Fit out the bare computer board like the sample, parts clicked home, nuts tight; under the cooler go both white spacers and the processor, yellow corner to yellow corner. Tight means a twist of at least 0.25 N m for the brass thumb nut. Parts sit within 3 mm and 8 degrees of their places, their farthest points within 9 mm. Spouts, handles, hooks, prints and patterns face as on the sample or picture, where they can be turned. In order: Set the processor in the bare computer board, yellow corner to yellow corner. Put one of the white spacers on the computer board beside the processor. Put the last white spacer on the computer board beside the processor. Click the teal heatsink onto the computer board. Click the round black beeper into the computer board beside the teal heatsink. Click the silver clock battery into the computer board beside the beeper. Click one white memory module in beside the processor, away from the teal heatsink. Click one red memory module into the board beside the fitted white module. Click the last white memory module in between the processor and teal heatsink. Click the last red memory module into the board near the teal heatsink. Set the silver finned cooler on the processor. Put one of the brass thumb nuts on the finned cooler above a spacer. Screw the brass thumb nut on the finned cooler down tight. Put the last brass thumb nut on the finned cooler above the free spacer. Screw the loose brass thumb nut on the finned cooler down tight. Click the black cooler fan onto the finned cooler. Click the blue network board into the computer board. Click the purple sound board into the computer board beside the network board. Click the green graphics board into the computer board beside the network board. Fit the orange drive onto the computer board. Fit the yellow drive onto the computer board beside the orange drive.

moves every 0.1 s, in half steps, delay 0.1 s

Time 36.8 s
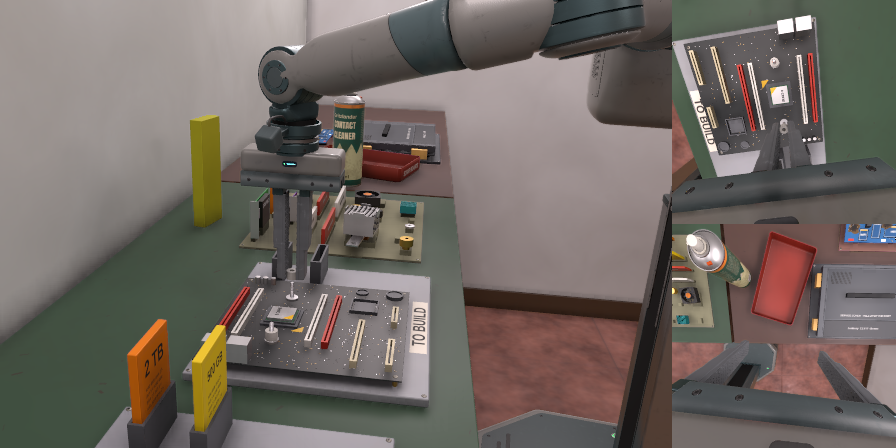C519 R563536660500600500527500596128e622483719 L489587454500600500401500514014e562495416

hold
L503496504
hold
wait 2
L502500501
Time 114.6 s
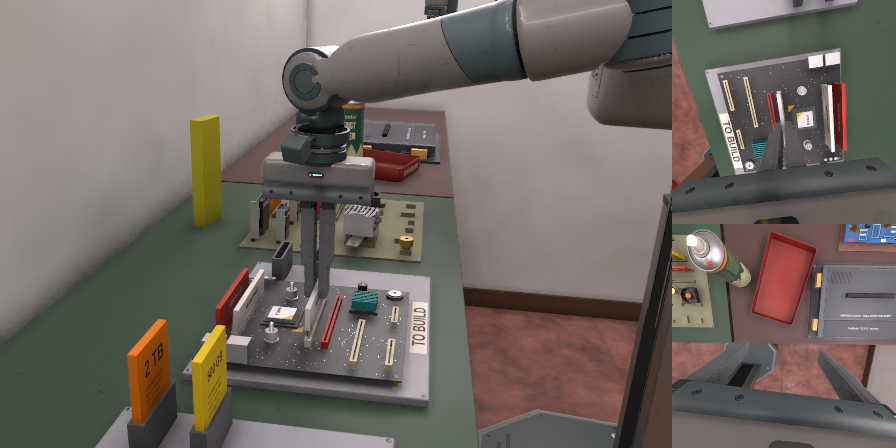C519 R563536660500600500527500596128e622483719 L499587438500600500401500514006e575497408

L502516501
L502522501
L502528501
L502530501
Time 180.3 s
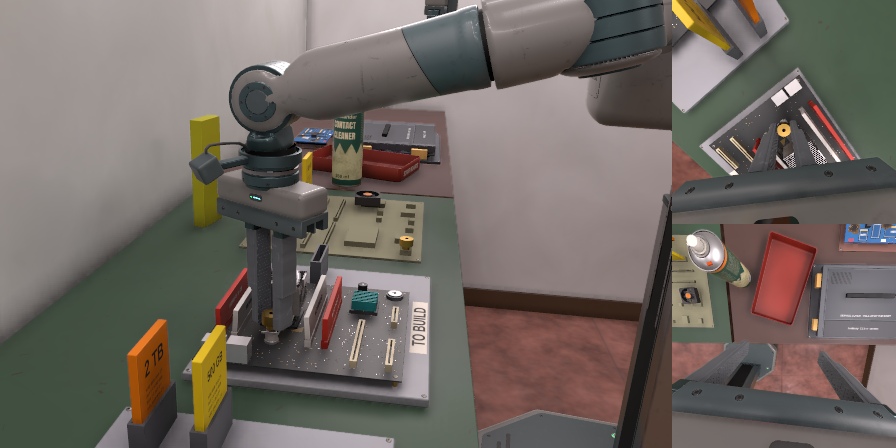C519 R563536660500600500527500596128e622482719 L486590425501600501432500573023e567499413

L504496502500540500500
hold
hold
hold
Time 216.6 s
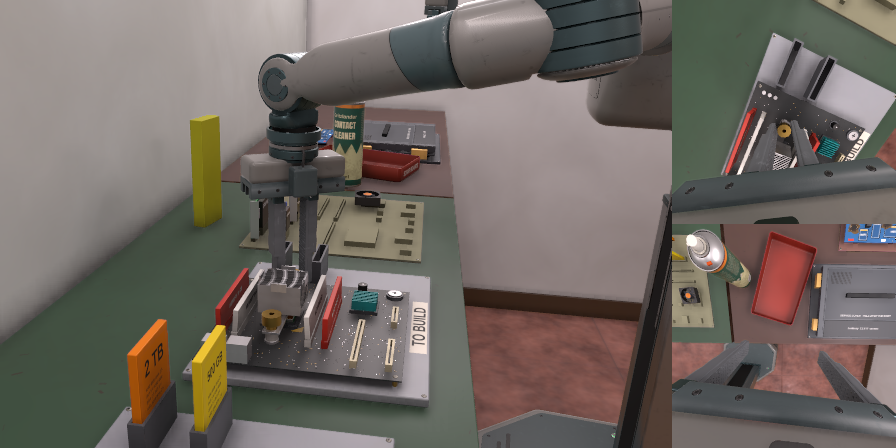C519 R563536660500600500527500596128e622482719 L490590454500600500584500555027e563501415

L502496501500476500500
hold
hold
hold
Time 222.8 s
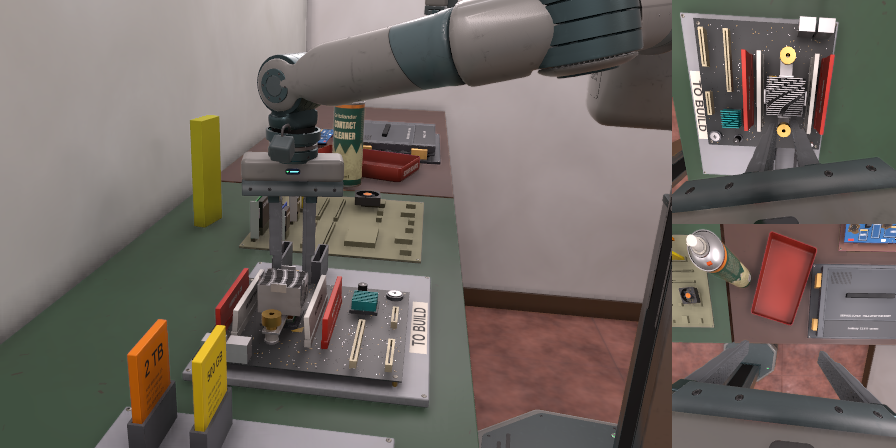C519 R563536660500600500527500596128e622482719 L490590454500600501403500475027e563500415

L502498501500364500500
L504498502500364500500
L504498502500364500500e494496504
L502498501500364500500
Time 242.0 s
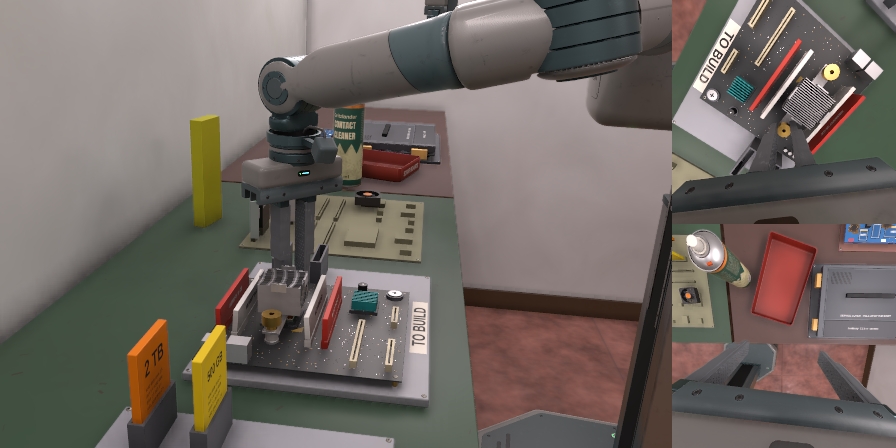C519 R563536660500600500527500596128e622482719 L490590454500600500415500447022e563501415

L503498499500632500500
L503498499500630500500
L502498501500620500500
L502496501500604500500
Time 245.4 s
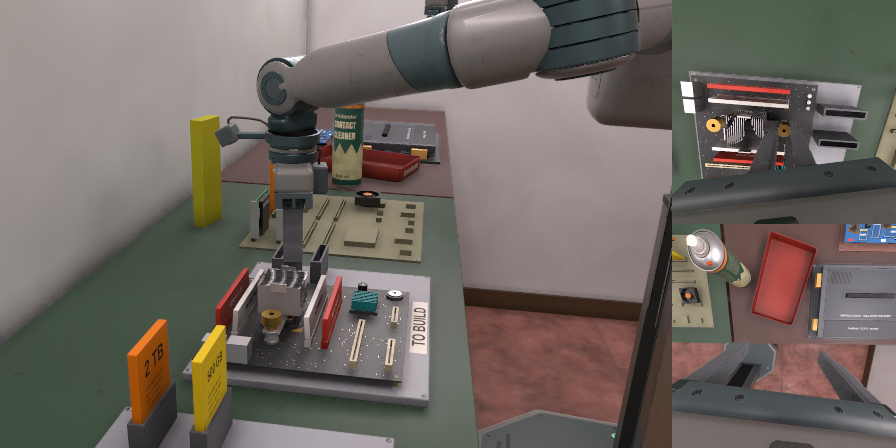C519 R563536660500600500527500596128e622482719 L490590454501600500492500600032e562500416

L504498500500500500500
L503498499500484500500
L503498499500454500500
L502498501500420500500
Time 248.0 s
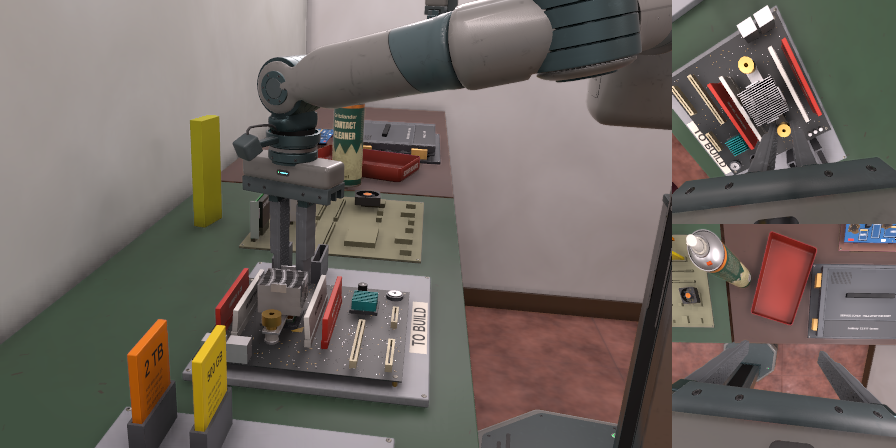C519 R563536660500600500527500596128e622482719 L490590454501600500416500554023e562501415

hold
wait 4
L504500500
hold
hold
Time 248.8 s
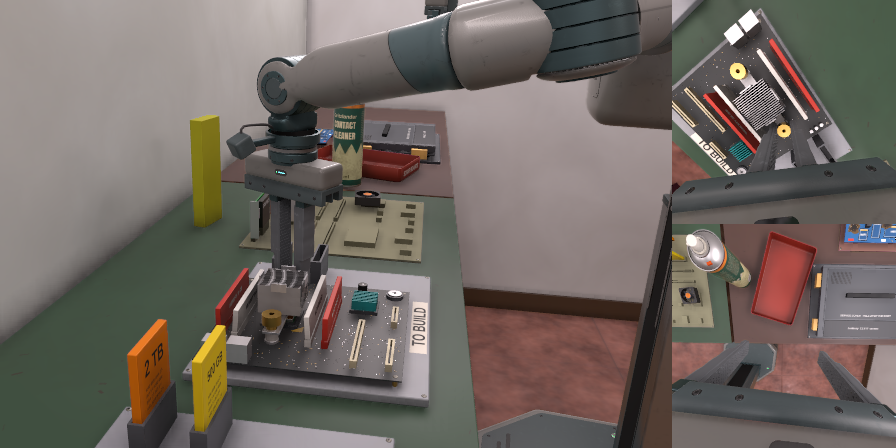C519 R563536660500600500527500596128e622482719 L490590454500600500419500558023e563501415

L504500500500526500500e494494504
L504500500500552500500
L504500500500572500500
L504500500500572500500
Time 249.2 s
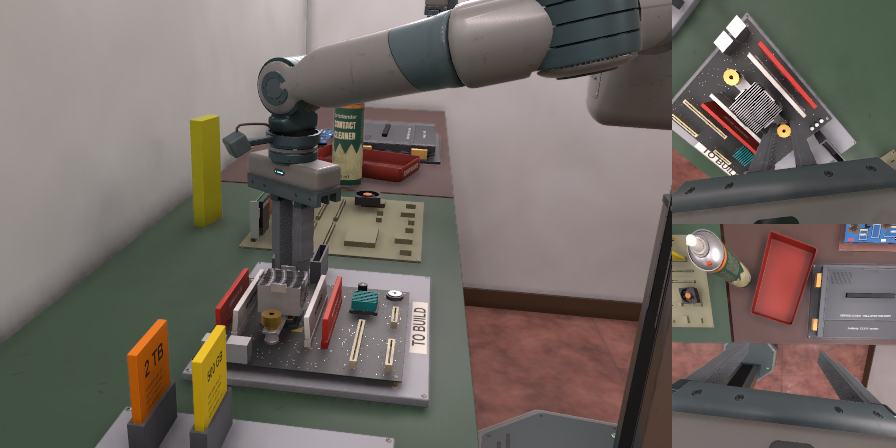C519 R563536660500600500527500596128e622482719 L490590454500600500434500575022e563500415

L504500500500552500500
hold
hold
hold
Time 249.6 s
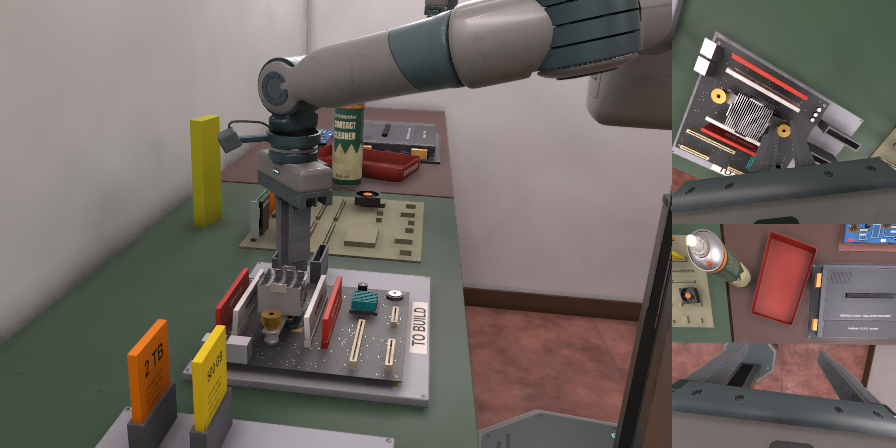C519 R563536660500600500527500596128e622482719 L490590454500600500450500587021e563500415

hold
L504500500500504500510
L504500500500504500506
hold
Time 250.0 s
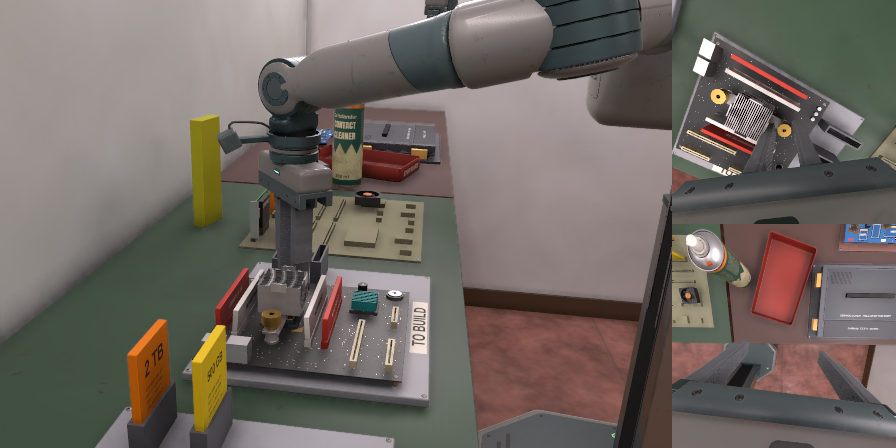C519 R563536660500600500527500596128e622482719 L490591454500600500452500588027e563500415

hold
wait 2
L502490501
L502476501
L502456501
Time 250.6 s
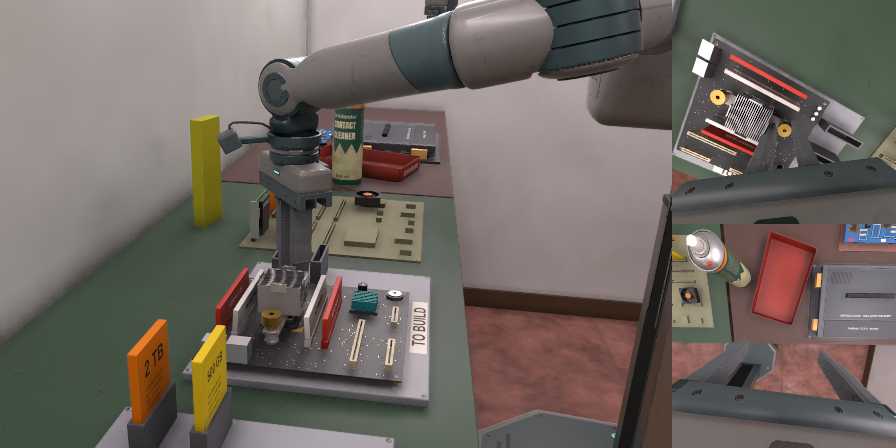C519 R563536660500600500527500596128e622482719 L490590454500600500452500588027e563500415

L504434502
L506430514498498499500
L510440532498492499500
L518462561498486499505
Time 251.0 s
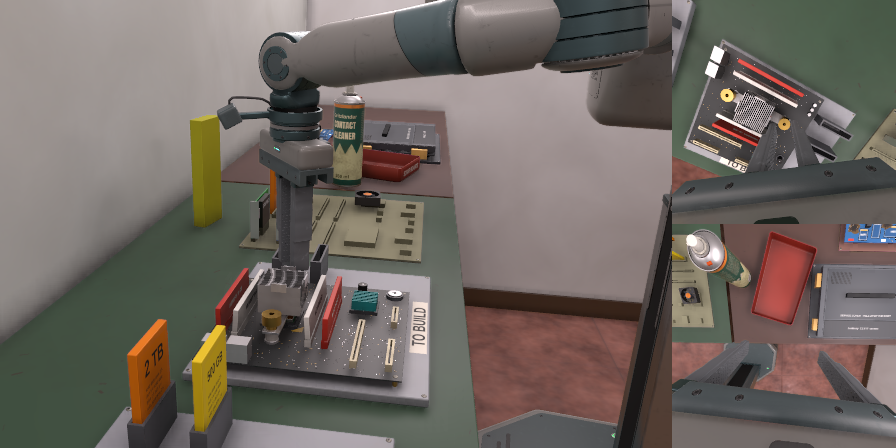C519 R563536660500600500527500596128e622482719 L490582454500600500452500588027e564498414

L525480592500478500500
L531490615500472500504e461494527
L535496628500468500500e450492535
L537496634500468500504
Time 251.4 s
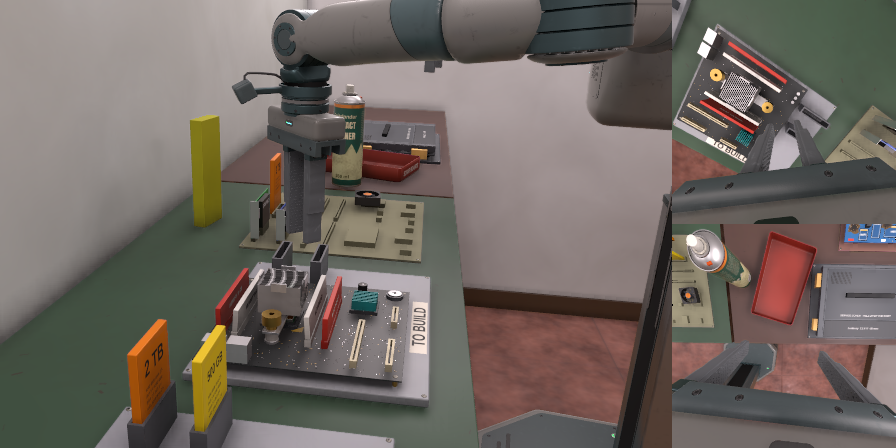C519 R563536660500600500527500596128e622482719 L494577470500600500440500580036e558497418

L538498636502468501500
L537498638502468501503
L538498636503466499500
L539498637501466498504e428500573
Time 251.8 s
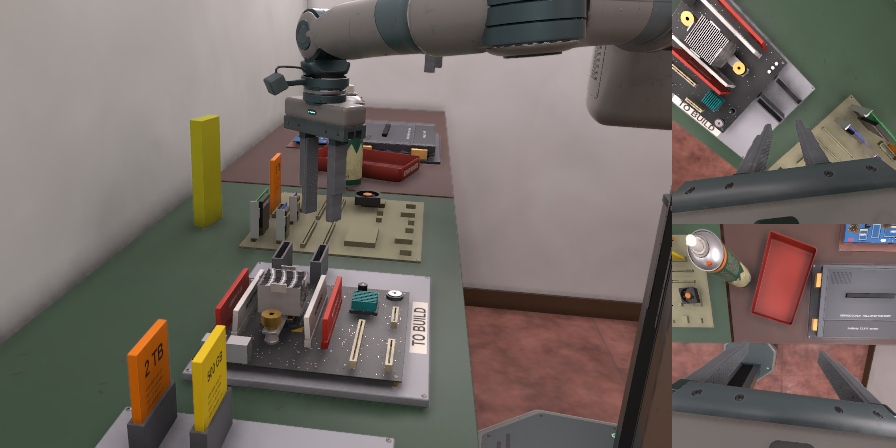C519 R563536660500600500527500596128e622482719 L499577491500600500428500569043e551497425

L539498637501466498500e427496581
L539498637500468500504
L538498636502468501500
L538498636502468501504
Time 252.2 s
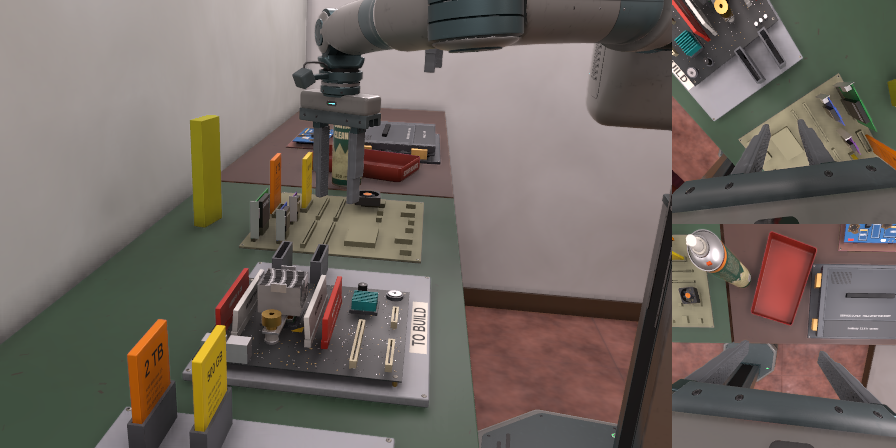C519 R563536660500600500527500596128e622482719 L506577518500600499414501552051e536497442

L538498636502466501500
L538498636502466501503e439502615
L538498636502466501500
L536498636502468501504
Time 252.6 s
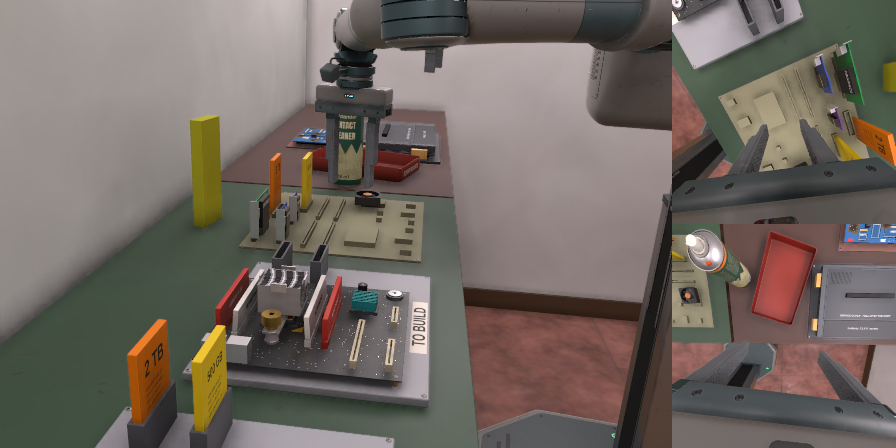C519 R563536660500600500527500596128e622483719 L512577541500600500406500533058e525497461

L538498636500468500500
L536504631500466500504
L535514624502466501500
L529532605502470501500
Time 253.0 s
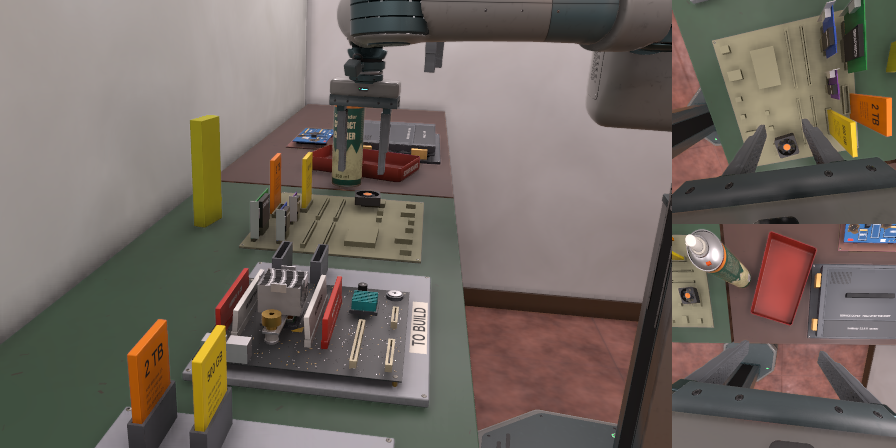C519 R563536660500600500527500596128e622482719 L518577565500600499401500514066e518499484

L522552579502480501500e490534580
L516562548
L509556522
L505540507
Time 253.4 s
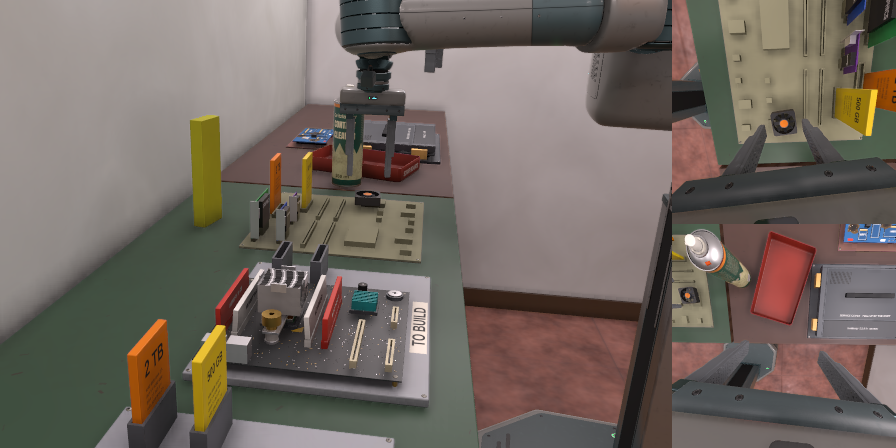C519 R563536660500600500527500596128e622482719 L522586578500600499400500503066e517505495

hold
hold
L501500498
hold
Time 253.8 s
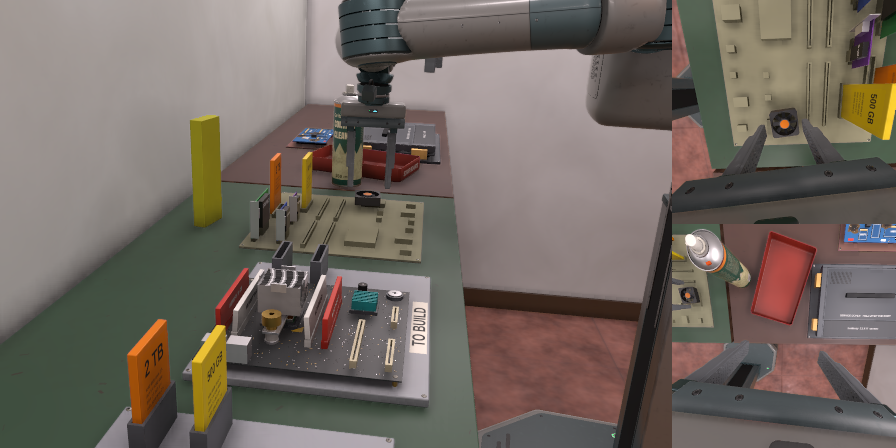C519 R563536660500600500527500596128e622482719 L522590579500600500400500503066e517507496

hold
hold
hold
L501498494
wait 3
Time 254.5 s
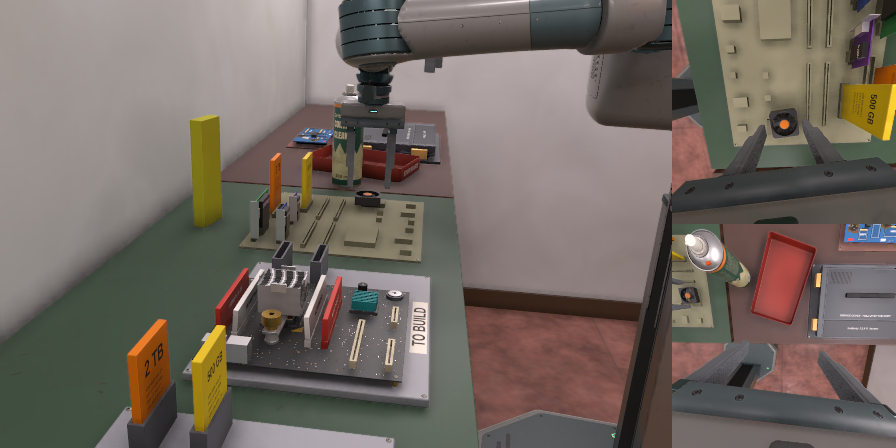C519 R563536660500600500527500596128e622482719 L522590579500600500400500503066e517507495

hold
L499506497
L499514497
L501522498
L501526498
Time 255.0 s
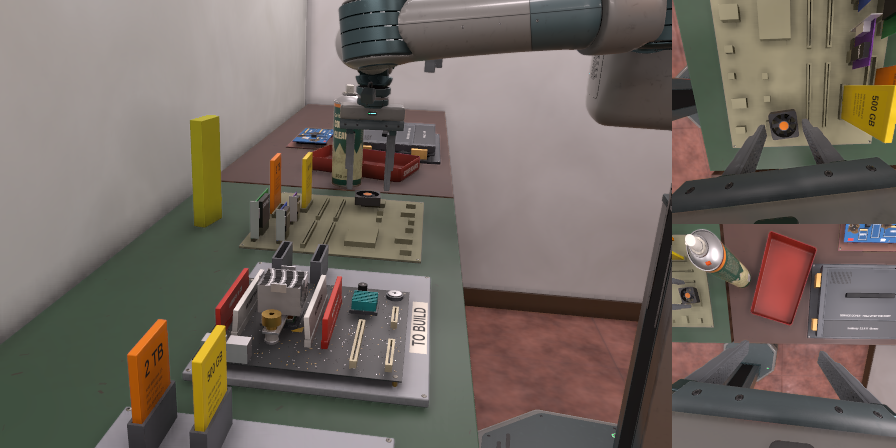C519 R563536660500600500527500596128e622482719 L521592578500600500400500503066e518508495

L501524498
L501522498
hold
hold
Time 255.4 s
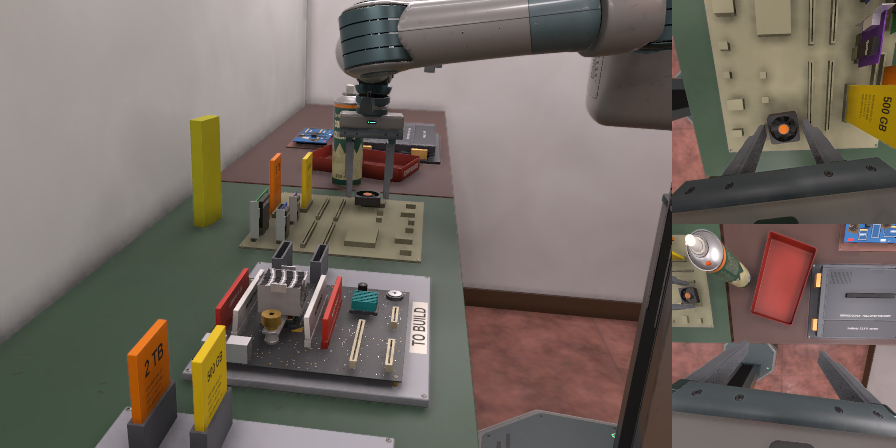C519 R563536660500600500527500596128e622482719 L521596578500600500400500503066e518510496

L502500496
L502500496501500498460
L502498496501500498460
L501498498500500500460
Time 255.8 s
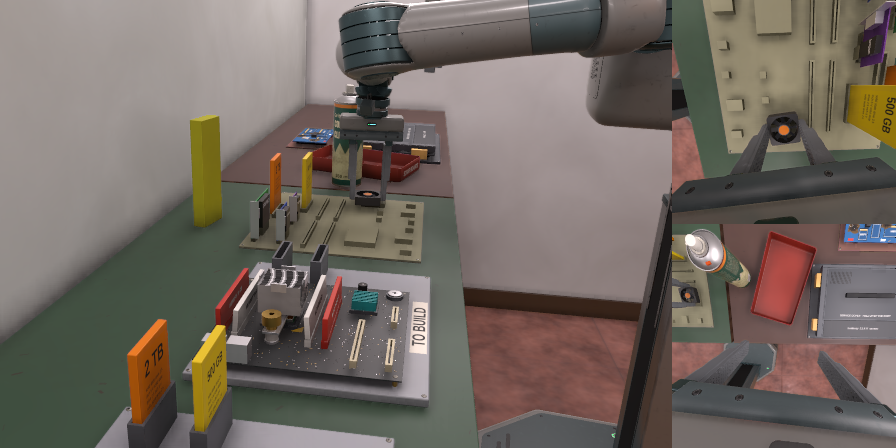C519 R563536660500600500527500596128e622482719 L522596578500600500400500503053e518511495

L501498498500500500490
L501498498502500501490
L501498498502500501490
hold
hold
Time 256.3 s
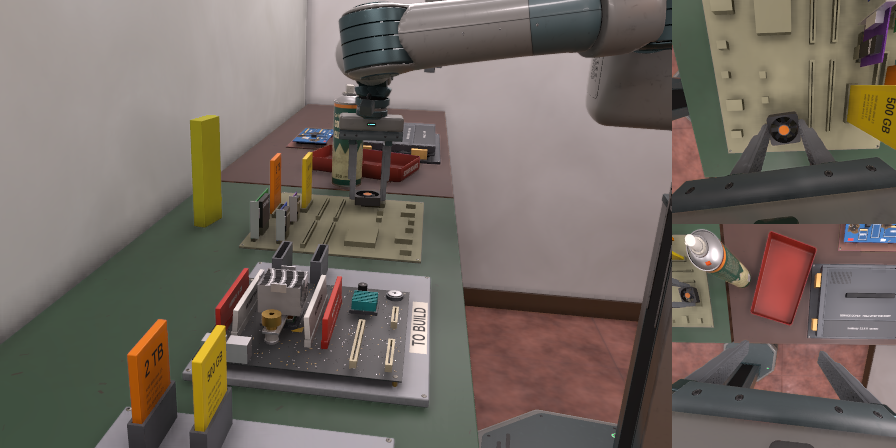C519 R563536660500600500527500596128e622482719 L521596578500600500400500503053e518511495

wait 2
L502486496
L502472496
L498460486
L495460470
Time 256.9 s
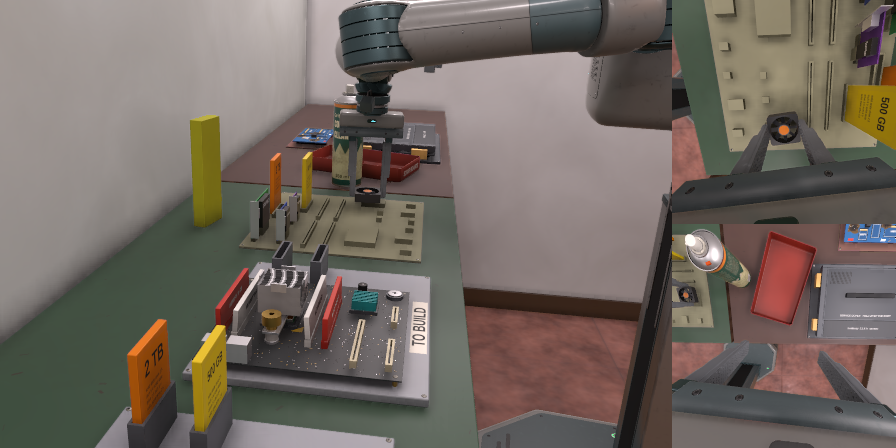C519 R563536660500600500527500596128e622482719 L521594578500600501400500503053e518510495

L488466440
L481472414498502499500
L475474388e517476396
L471474373498504499500e526472380
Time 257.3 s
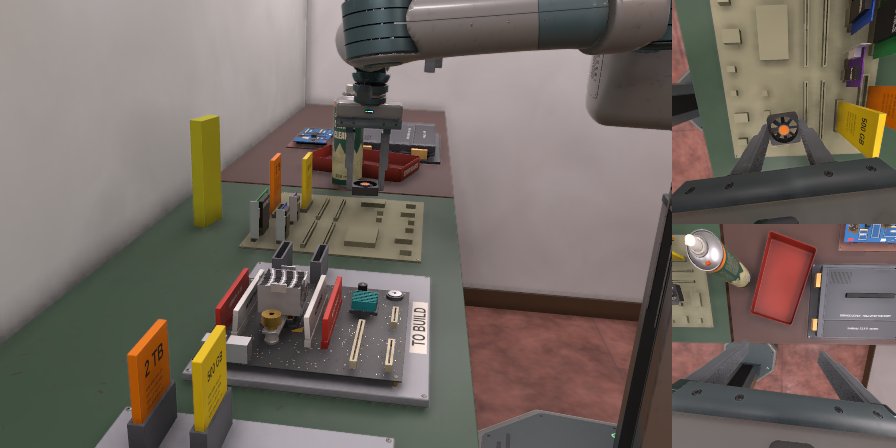C519 R563536660500600500527500596128e622482719 L519588568500600500400500504053e518506486

L470474365e534472373
L469474363500504500500e542478375
L469474363e548478381
L469474365
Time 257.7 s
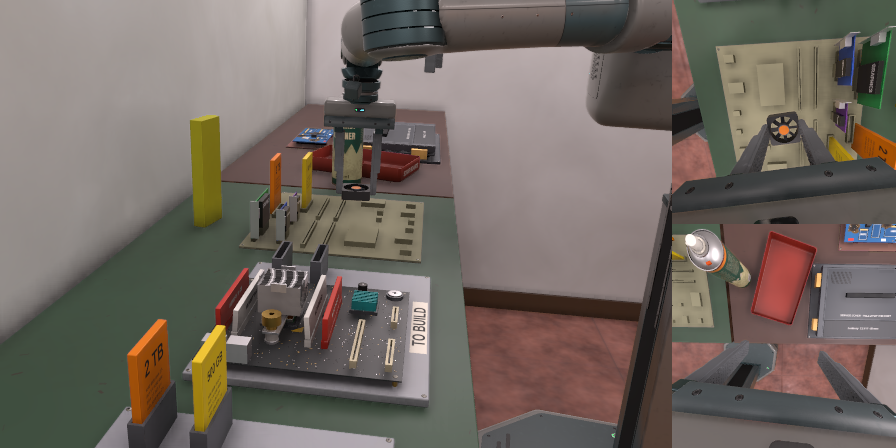C519 R563536660500600500527500596128e623482719 L513583542500600501400500506053e526501459

L469476365498502499500
L469478363498504499500
L469480363
L468480362500504500500
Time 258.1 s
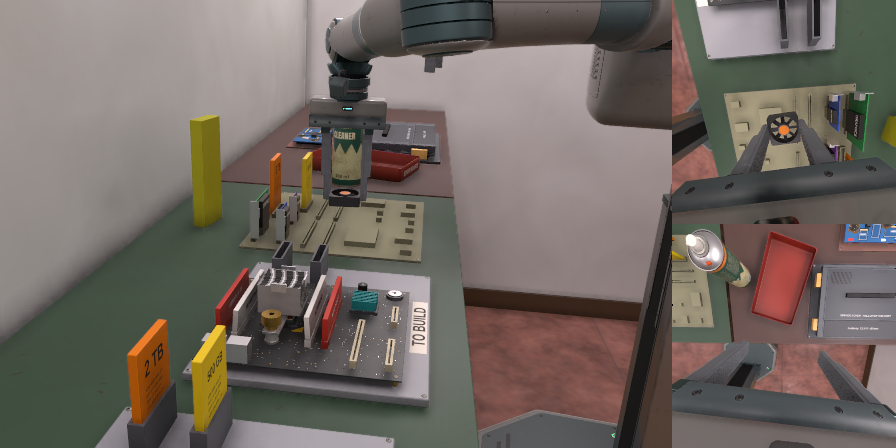C519 R563536660500600500527500596128e622482719 L507580519500600500400500508053e537498440

L468482362
L468484362e565488426
L469486363499502502500
L469488365499504502500
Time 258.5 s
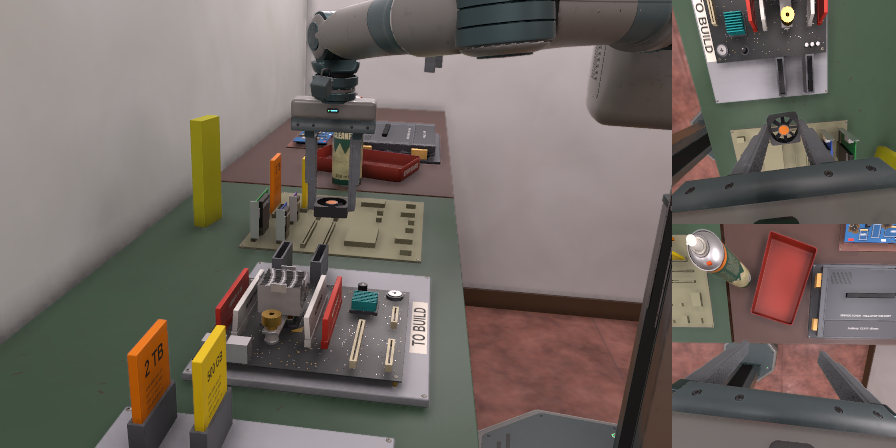C519 R563536660500600500527500596128e622482719 L501577495500600501400500509053e550497426

L469490363
L469492363
L469494363498502499500
L469494363498504499500
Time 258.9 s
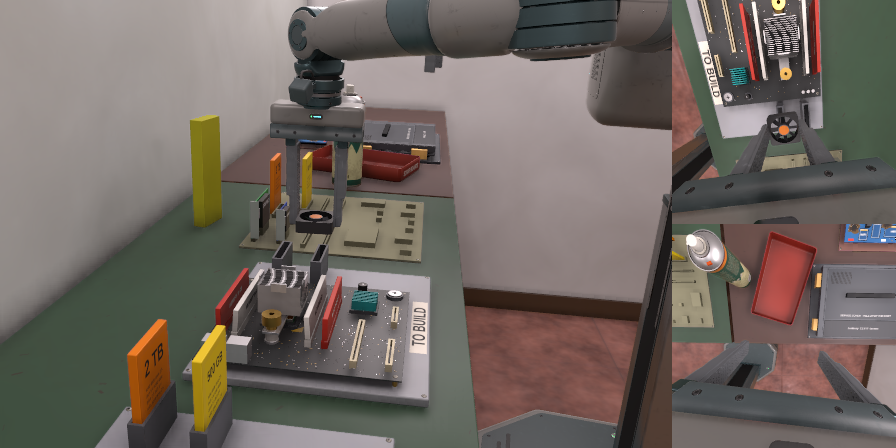C519 R563536660500600500527500596128e622482719 L495576471500600501401500511053e560497417

L469494365
L469494367
L474494381497502501500e519496485
L477496400e514494491
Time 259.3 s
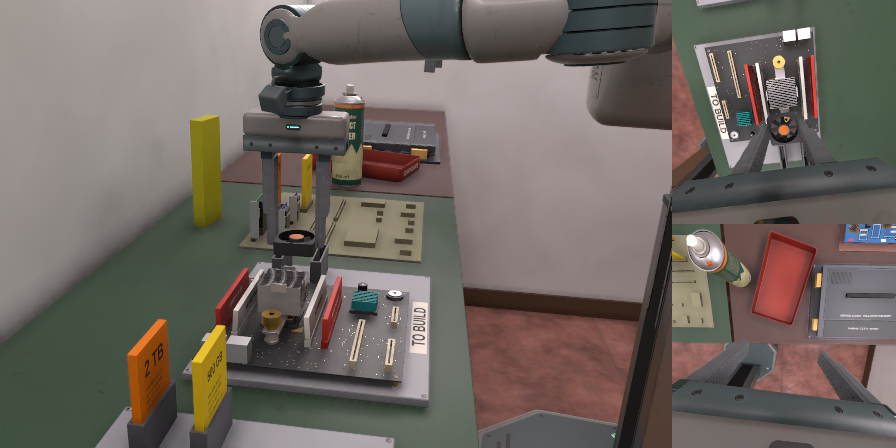C519 R563536660500600500527500596128e622482719 L490575449501600501401501513053e566497413

L486502432499502502500
L492510458
L497510480
hold
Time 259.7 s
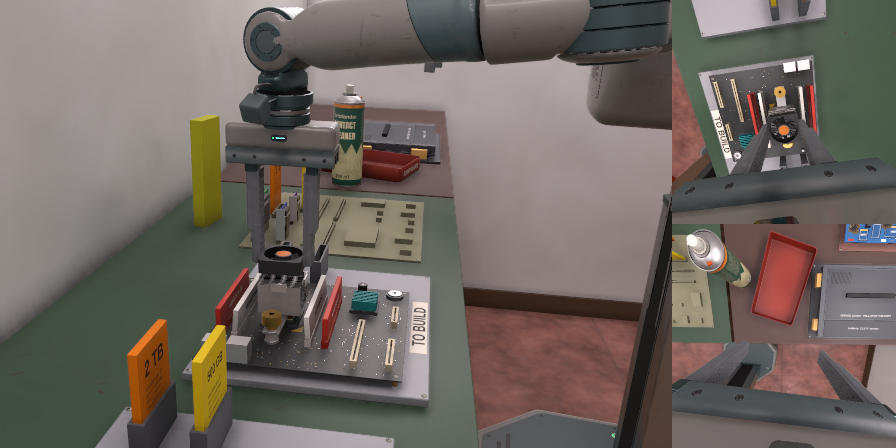C519 R563536660500600500527500596128e622482719 L487577439501600501401500513053e567497412

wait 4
L504496502
L504496505
L504496506
hold
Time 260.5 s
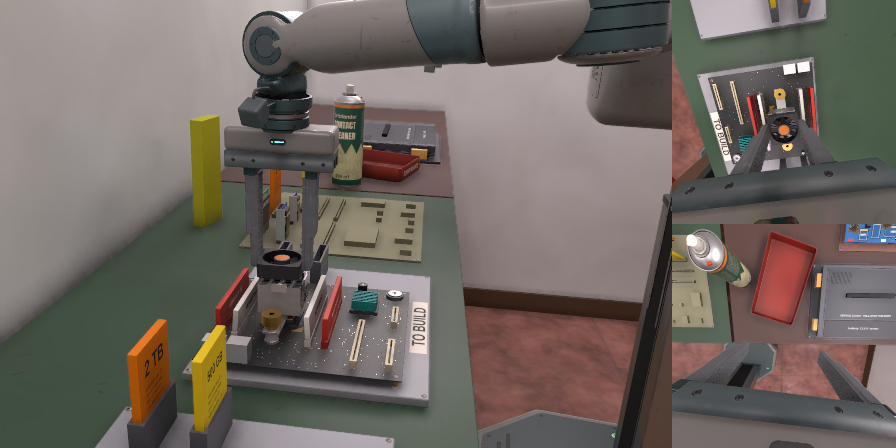C519 R563536660500600500527500596128e622482719 L487577439500600501401500513053e567497412

hold
hold
hold
L504500500499502502500
L505502498
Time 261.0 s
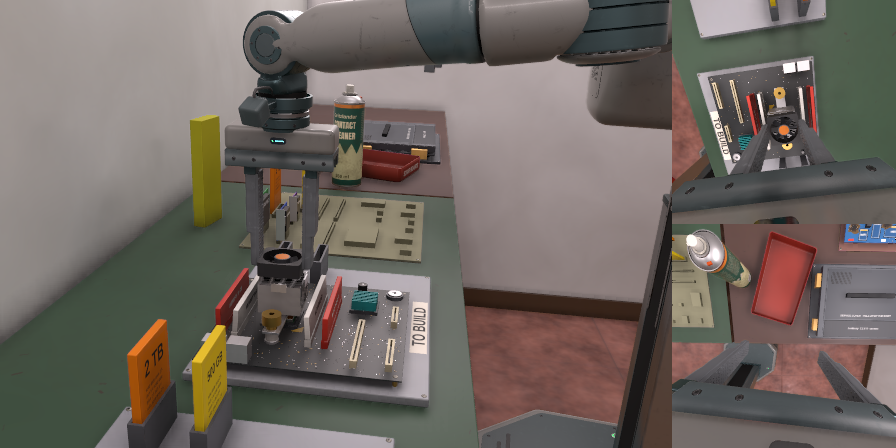C519 R563536660500600500527500596128e622482719 L487577439500600501401500514053e567497412

L507504499497502501500
L504506500
L504508500
L502510501
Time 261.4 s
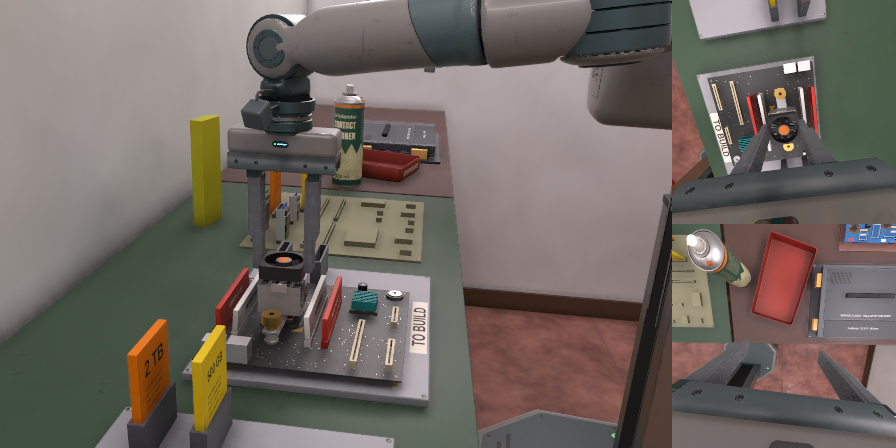C519 R563536660500600500527500596128e622482719 L488579439500600499401500514053e568497412

L502508501
L502504501
hold
hold
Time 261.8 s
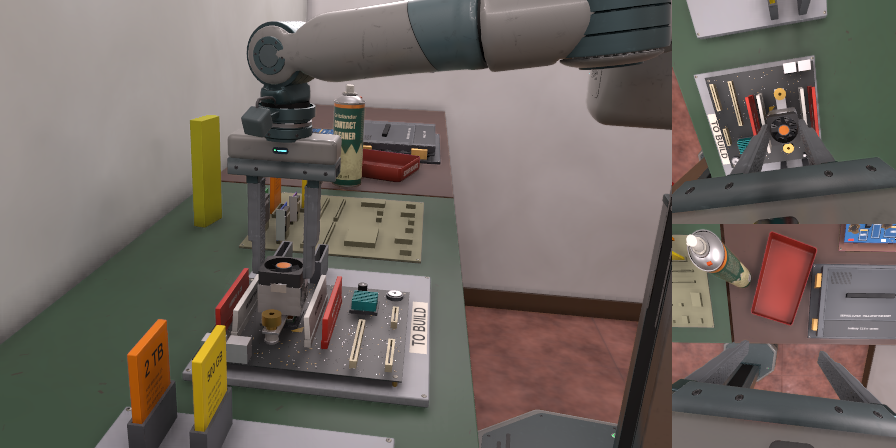C519 R563536660500600500527500596128e622482719 L488580439500600500401500514053e568498412

hold
L504504502
L504510502
L504516502
L504524502
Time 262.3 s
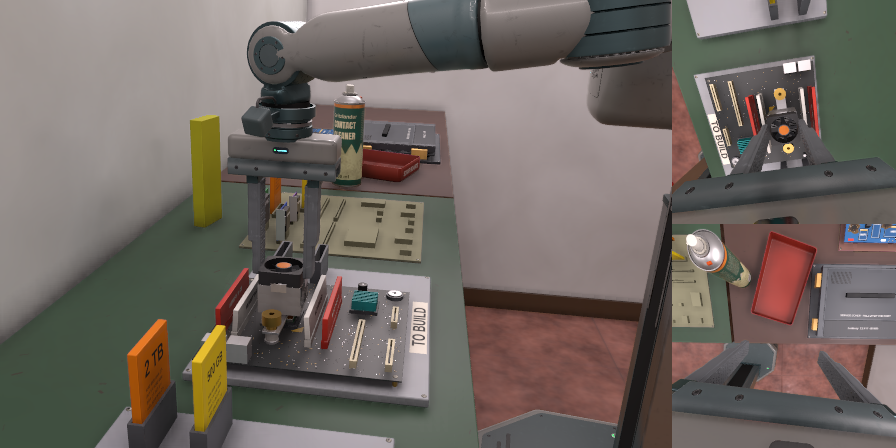C519 R563536660500600500527500596128e622482719 L488580439499600499401499514053e567498412

L504530502
L504536500
L504540500
L504542500
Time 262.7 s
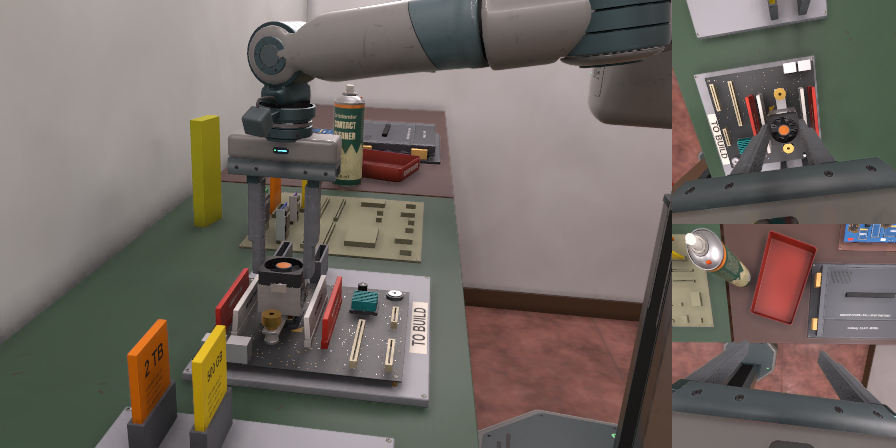C519 R564536660500600500527500596128e622482719 L488580439499600500401499514053e567498412

L504544500
L504546500
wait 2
L504534500
L504522500
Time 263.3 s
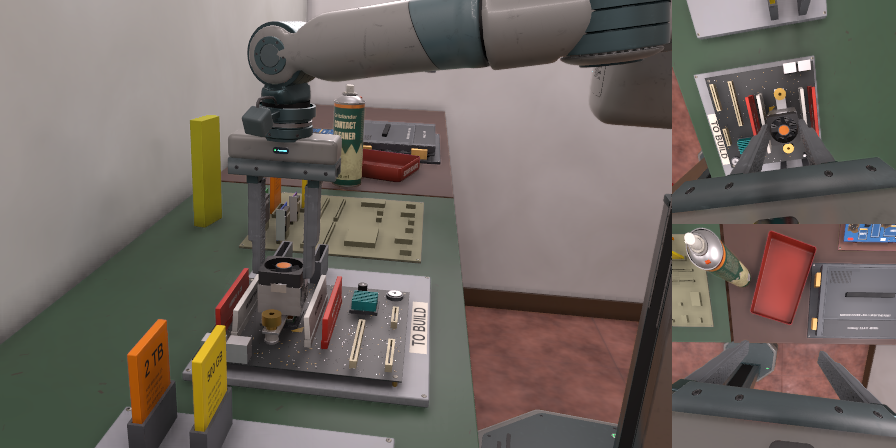C519 R564536660500600500527500596128e622482719 L488580439499600499401499514053e567498413

L504510500
L504502502
L504500502
L504498502
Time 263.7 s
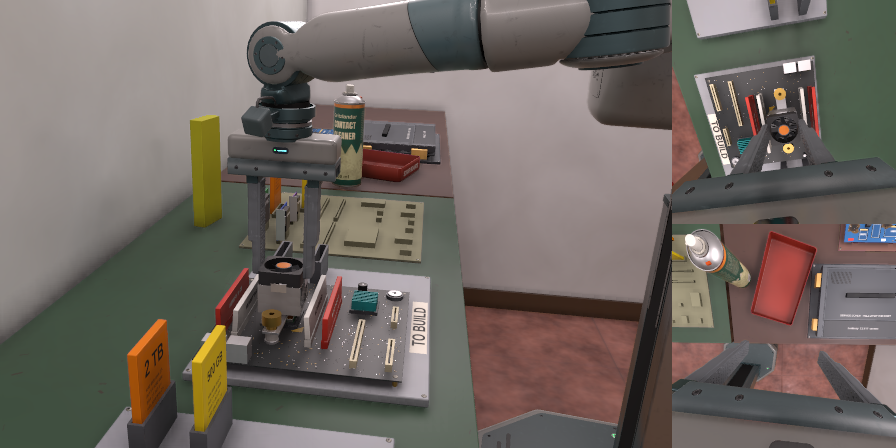C519 R563536660500600500527500596128e622482719 L488580439499600499401500514053e568498412

hold
L504498502500500500500
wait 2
L504504502
L504512502
L504520502
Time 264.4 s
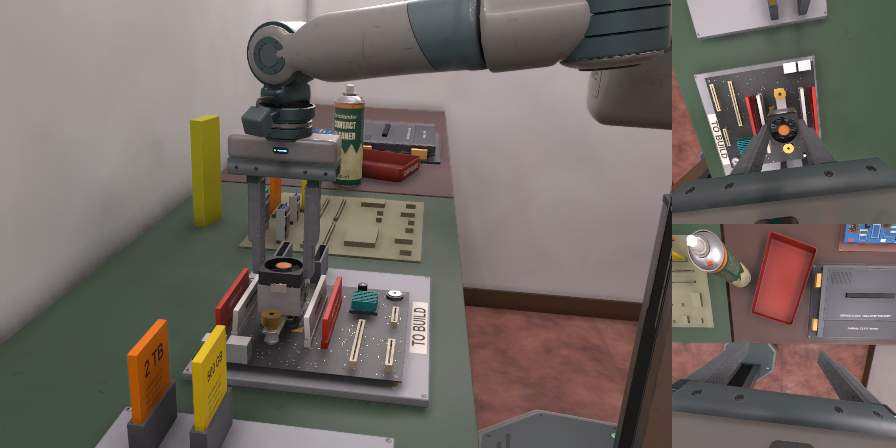C519 R563536660500600500527500596128e622482719 L488580439499600499401499514053e568498412

L504528502
L504534502
L504540502
L504546502
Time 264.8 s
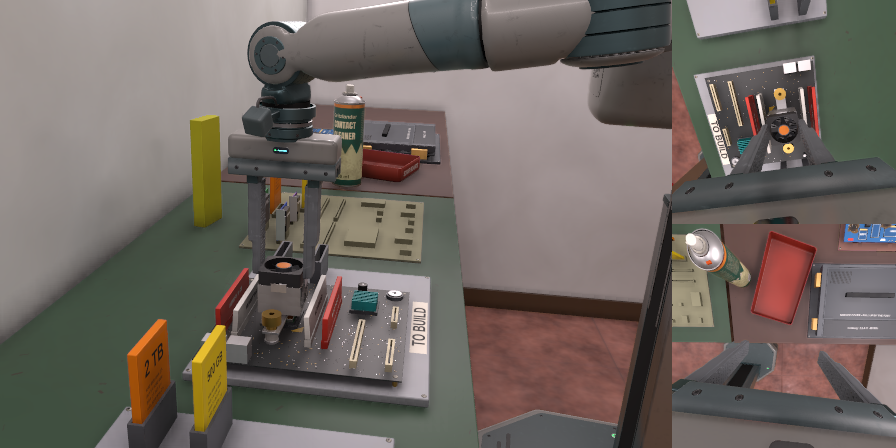C519 R564536660500600500527500596128e622482719 L488580439499600499401499514053e567498412

L504548500
L504552500
hold
L504554500
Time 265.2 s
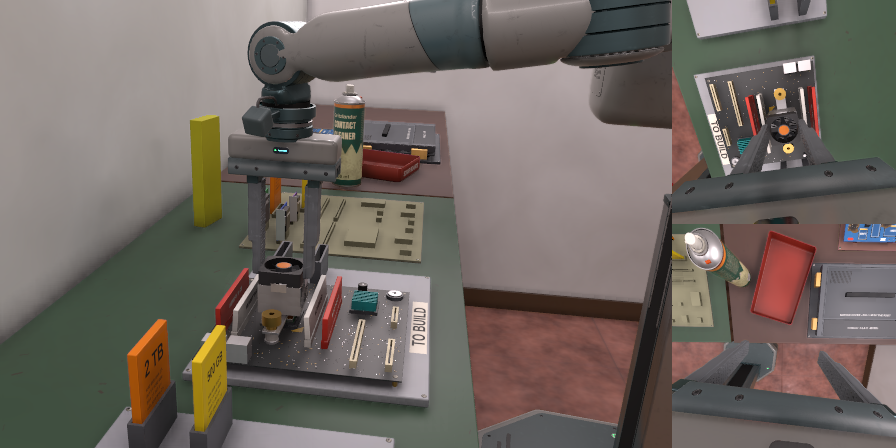C519 R564536660500600500527500596128e622482719 L488580439499600499401499514053e567498413

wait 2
L504540500
L504526502
L504512502
L504502502
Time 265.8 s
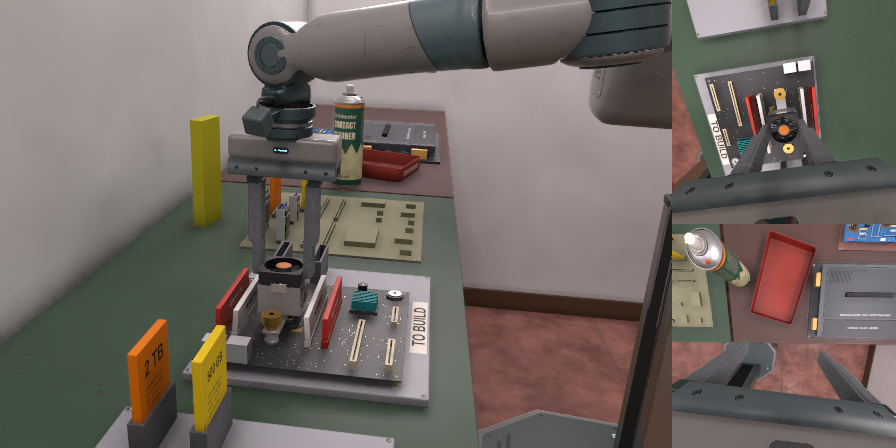C519 R564536660500600500527500596128e622482719 L488580439499600499401499514053e567498412

L504500502
L504498502
hold
hold
